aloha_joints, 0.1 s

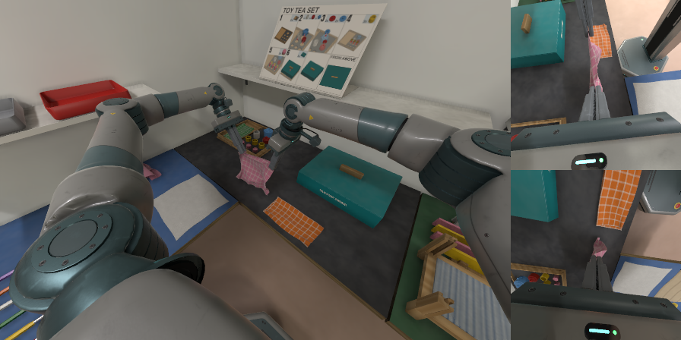R joints 97 -16 -95 66 -80 71 -4, 561 311 941, 2 27 -96, -100 8 0, 2. L joints 90 70 -94 75 -53 87 -92, 576 485 927, -5 -59 -80, -100 8 1, 2. Torso joints 646. Base. Head 38 42. Camera 122 56 1377, 58 45 -67, 62 -79 0
[1.574, 1.222, -1.636, 1.310, -0.919, 1.519, -1.600, 0.02, 1.692, -0.276, -1.652, 1.160, -1.400, 1.234, -0.065, 0.01, 0.646, 0.000, 0.000, 0.000, 0.663, 0.734]

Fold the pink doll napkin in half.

[1.545, 1.165, -1.636, 1.230, -0.925, 1.506, -1.634, 0.00, 1.660, -0.284, -1.663, 1.086, -1.408, 1.226, -0.134, 0.00, 0.646, 0.000, 0.000, 0.000, 0.662, 0.734]
